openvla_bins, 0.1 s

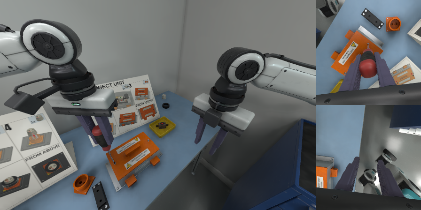R 159 135 355, 0 82 57, 64 43 -63, 42. L -168 107 327, 0 81 59, -100 -4 6, 29. Base. Camera 1340, 0 -82 -57

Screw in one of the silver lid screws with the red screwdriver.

128 128 128 128 128 128 84 128 127 127 129 110 116 0 128 128 128
